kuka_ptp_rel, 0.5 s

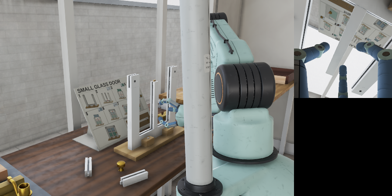R joints 37 57 141 -49 -106 -99, 412 -114 164, 98 17 -6, -16 98 10, 61, tips 0 -38 146, 33 19 147, -33 19 147. Torso joints 286. Base. Camera -398 559 525, 78 -56 -28, -58 -82 1

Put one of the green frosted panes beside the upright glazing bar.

PTP_REL {A1 1.14, A2 -9.70, A3 2.00, A4 6.12, A5 15.38, A6 23.07}
GRIP(60.0)
